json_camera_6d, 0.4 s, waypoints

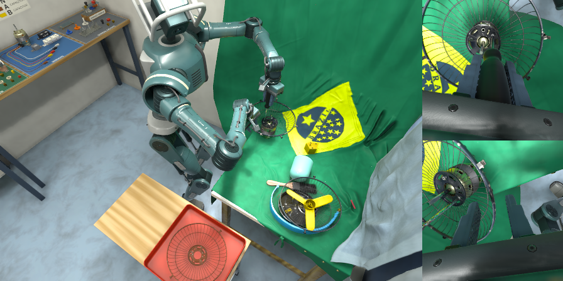R 200 -67 1223, 35 35 87, -69 73 -2, 35. L 277 -191 1217, 3 62 78, -60 -61 52, 29. Base. Camera 1820, -4 -62 -78
{"right": {"position": [0.200, -0.067, 1.223], "rotation": [0.637, 0.589, -0.497, -0.687, 0.727, -0.019], "gripper": 0.035}, "left": {"position": [0.277, -0.191, 1.217], "rotation": [-0.799, 0.486, -0.354, -0.600, -0.612, 0.515], "gripper": 0.029}, "base": [0.000, 0.000, 0.000]}

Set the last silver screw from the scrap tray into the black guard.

{"right": {"position": [0.200, -0.068, 1.224], "rotation": [0.637, 0.589, -0.497, -0.687, 0.726, -0.019], "gripper": 0.035}, "left": {"position": [0.277, -0.189, 1.220], "rotation": [-0.949, -0.229, 0.218, 0.315, -0.749, 0.584], "gripper": 0.000}, "base": [0.000, 0.000, 0.000]}
